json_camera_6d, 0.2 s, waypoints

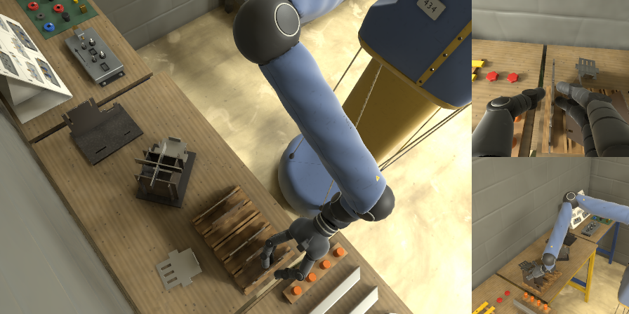R 106 295 1005, -61 67 43, -62 -73 27, 19, tips 0 -21 176, 15 20 178, -15 20 178. Base. Camera 1187, 8 -41 -91
{"arm": {"position": [0.106, 0.295, 1.005], "rotation": [-0.493, 0.103, -0.864, -0.624, -0.734, 0.268], "gripper": 0.019, "thumb": [0.000, -0.021, 0.176], "index": [0.015, 0.020, 0.178], "middle": [-0.015, 0.020, 0.178]}, "base": [0.000, 0.000, 0.000]}

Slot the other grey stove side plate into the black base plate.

{"arm": {"position": [0.106, 0.295, 1.005], "rotation": [-0.492, 0.102, -0.865, -0.625, -0.732, 0.269], "gripper": 0.019, "thumb": [0.000, -0.022, 0.176], "index": [0.015, 0.020, 0.178], "middle": [-0.015, 0.020, 0.178]}, "base": [0.000, 0.000, 0.000]}
